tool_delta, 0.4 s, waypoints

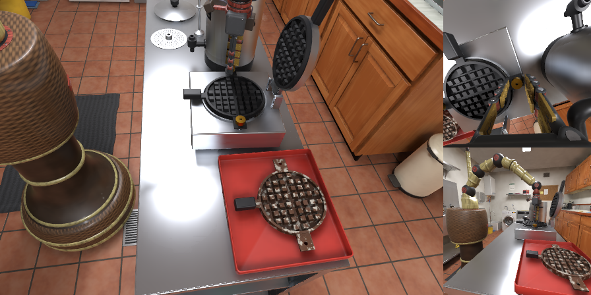R 72 517 707, 0 100 1, 19 -1 98, 39. Camera 1445, 6 81 59, 100 -8 0

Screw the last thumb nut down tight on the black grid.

R503500461500500499500
